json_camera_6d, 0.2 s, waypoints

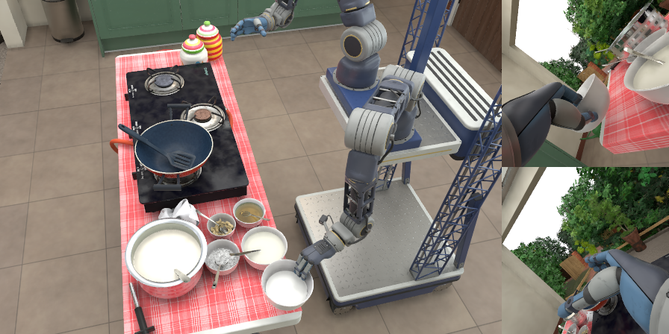R -8 -437 1511, -5 66 -75, -100 -6 1, 81, tips 13 -10 103, 18 89 104, 3 90 105, -11 90 102. L 136 296 1311, -44 80 41, 68 0 73, 0, tips 14 -32 104, 18 -42 105, 4 -41 103, -11 -41 102. Camera 1247, 1 -69 -73
{"right": {"position": [-0.008, -0.437, 1.511], "rotation": [0.042, -0.747, -0.664, -0.998, -0.065, 0.009], "gripper": 0.081, "thumb": [0.013, -0.010, 0.103], "index": [0.018, 0.089, 0.104], "middle": [0.003, 0.090, 0.105], "ring": [-0.011, 0.090, 0.102]}, "left": {"position": [0.136, 0.296, 1.311], "rotation": [-0.584, -0.597, 0.550, 0.683, 0.004, 0.731], "gripper": 0.000, "thumb": [0.014, -0.032, 0.104], "index": [0.018, -0.042, 0.105], "middle": [0.004, -0.041, 0.103], "ring": [-0.011, -0.041, 0.102]}}

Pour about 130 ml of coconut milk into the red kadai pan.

{"right": {"position": [-0.008, -0.437, 1.511], "rotation": [0.043, -0.747, -0.663, -0.998, -0.066, 0.009], "gripper": 0.081, "thumb": [0.013, -0.010, 0.103], "index": [0.018, 0.089, 0.104], "middle": [0.003, 0.090, 0.105], "ring": [-0.011, 0.090, 0.102]}, "left": {"position": [0.136, 0.293, 1.308], "rotation": [-0.585, -0.596, 0.550, 0.680, 0.010, 0.733], "gripper": 0.000, "thumb": [0.018, -0.065, 0.084], "index": [0.015, -0.020, 0.093], "middle": [0.004, -0.036, 0.100], "ring": [-0.010, -0.037, 0.100]}}
